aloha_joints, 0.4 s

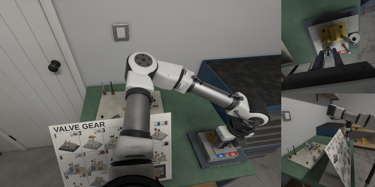R joints 4 103 100 117 -97 -75 -119, 456 -382 109, 1 -1 -100, 0 -100 1, 29. Torso joints 682. Base. Camera 251 -11 657, 71 -10 -70, -13 -99 0
[0.063, 1.802, 1.743, 2.043, -1.689, -1.316, -2.076, 0.27, 0.682, 0.000, 0.000, 0.000]

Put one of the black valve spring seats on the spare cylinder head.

[0.072, 1.774, 1.784, 2.038, -1.644, -1.291, -2.084, 0.24, 0.682, 0.000, 0.000, 0.000]
